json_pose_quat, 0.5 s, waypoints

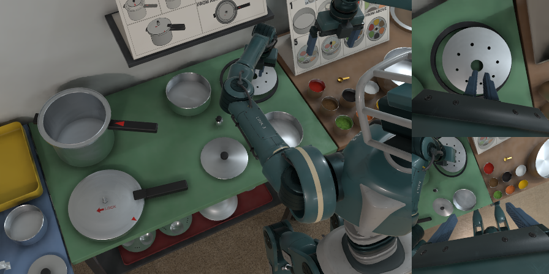R 417 6 365, 0 0 -100, 0 -100 0, 110. L 615 124 52, 7 -2 -100, -41 -91 -2, 14. Base. Camera -333 556 1307, 50 -13 -86, -25 -97 0
{"right": {"position": [0.417, 0.006, 0.365], "rotation": [0.000, 1.000, 0.000, 0.000], "gripper": 0.110}, "left": {"position": [0.615, 0.124, 0.052], "rotation": [0.000, 0.977, -0.209, 0.038], "gripper": 0.014}, "base": [0.000, 0.000, 0.000]}

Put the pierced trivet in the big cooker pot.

{"right": {"position": [0.416, 0.006, 0.365]}, "left": {"position": [0.630, 0.126, 0.051], "rotation": [-0.002, 0.982, -0.185, 0.039], "gripper": 0.000}}
